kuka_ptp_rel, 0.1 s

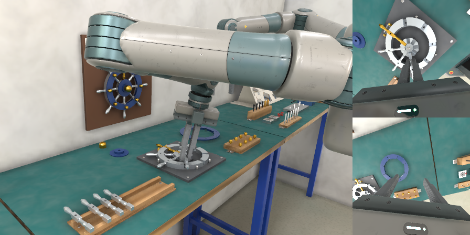R joints 111 35 -107 101 -74 82 -96, 607 -177 958, 0 0 -100, -36 -93 0, 87. L joints 97 40 -109 132 77 -83 50, 474 199 820, 12 13 -99, -67 -72 -17, 9. Torso joints 618. Base. Camera -37 809 1186, 65 -71 -29, -73 -68 4

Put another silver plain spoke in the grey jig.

L: PTP_REL {A1 -0.06, A2 -0.11, A3 0.02, A4 0.08, A5 -0.04, A6 -0.03, A7 0.20}
L: GRIP(0.0)
